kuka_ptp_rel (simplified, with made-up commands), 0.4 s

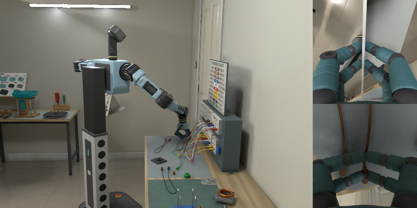R joints 32 44 -58 75 -124 64 82, 473 -303 15, 7 4 -100, -55 83 0, 0, tips 19 -6 110, 19 7 109, -19 10 108, -19 -10 108. L joints 93 111 -85 113 -87 112 2, 247 519 360, -25 0 -97, 97 0 -25, 0, tips 19 4 129, 19 -9 129, -19 -9 130, -19 3 129. Torso joints 845. Base. Camera -917 -1800 713, 59 78 -21, 80 -60 1

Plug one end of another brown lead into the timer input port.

R: PTP_REL {A1 -5.02, A2 16.04, A3 6.02, A4 26.80, A5 2.40, A6 8.04, A7 25.56}
R: SET_thumb({thumb_x 0.0, thumb_y 2.2, thumb_z -1.3})
R: SET_index({index_x 0.0, index_y -2.2, index_z -1.1})
R: SET_middle({middle_x 0.0, middle_y -2.0, middle_z -2.0})
R: SET_ring({ring_x 0.0, ring_y 2.0, ring_z -2.0})
L: PTP_REL {A1 -0.01, A2 -0.09, A3 -0.01, A4 -0.06, A5 0.00, A6 0.00, A7 0.04}
